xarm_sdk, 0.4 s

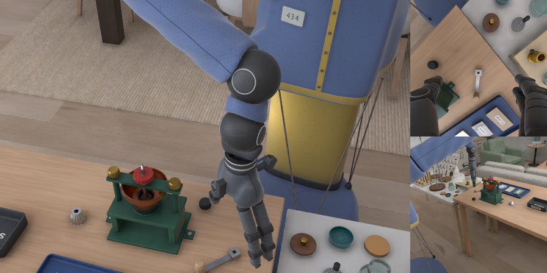R 730 23 111, 0 0 -100, 57 82 0, 152, tips 0 -89 177, 15 88 179, -15 88 179. Camera 1332 227 925, -68 -31 -67, -41 91 0
arm.set_servo_cartesian([730.0, 22.6, 110.7, 179.9, -0.3, 145.2])
arm.set_gripper_position(850)
arm.move_thumb(0.0, -89.4, 177.5)
arm.move_index(15.2, 87.8, 178.8)
arm.move_middle(-15.2, 88.3, 178.7)

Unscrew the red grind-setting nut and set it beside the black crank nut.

arm.set_servo_cartesian([729.8, 22.2, 121.3, 179.9, -0.3, 145.2])
arm.set_gripper_position(802)
arm.move_thumb(0.0, -81.6, 176.9)
arm.move_index(15.2, 80.2, 178.4)
arm.move_middle(-15.2, 80.2, 178.3)
